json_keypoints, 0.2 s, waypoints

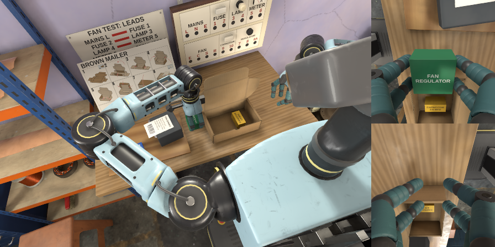R 398 -219 914, 0 21 -98, -100 0 0, 26, tips 19 -21 131, 19 21 131, -19 22 131, -19 -22 131. L 423 140 914, 0 1 -100, 100 -1 0, 51, tips 19 33 130, 19 -34 131, -19 -33 131, -19 33 131. Base. Camera -27 224 1559, 57 -6 -82, -28 -95 -12
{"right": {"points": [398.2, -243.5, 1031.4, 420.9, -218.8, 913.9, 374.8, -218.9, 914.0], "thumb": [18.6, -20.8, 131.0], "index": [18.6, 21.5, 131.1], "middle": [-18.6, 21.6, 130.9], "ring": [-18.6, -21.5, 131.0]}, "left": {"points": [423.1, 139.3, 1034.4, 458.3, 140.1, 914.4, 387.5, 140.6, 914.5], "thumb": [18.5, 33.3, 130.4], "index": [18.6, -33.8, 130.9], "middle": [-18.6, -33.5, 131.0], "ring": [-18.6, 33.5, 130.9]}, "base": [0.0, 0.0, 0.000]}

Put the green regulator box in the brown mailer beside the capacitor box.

{"right": {"points": [398.2, -243.8, 1031.3, 421.0, -218.9, 913.8, 374.8, -218.9, 914.0], "index": [18.6, 22.3, 130.9], "middle": [-18.6, 21.2, 130.5], "ring": [-18.6, -21.2, 130.8]}, "left": {"points": [423.5, 72.7, 1022.9, 451.4, 72.8, 902.9, 395.5, 72.7, 902.9], "thumb": [18.5, 24.6, 129.1], "index": [18.6, -18.1, 128.3], "middle": [-18.6, -17.0, 127.9], "ring": [-18.6, 16.6, 127.9]}, "base": [-0.1, -0.1, 0.000]}
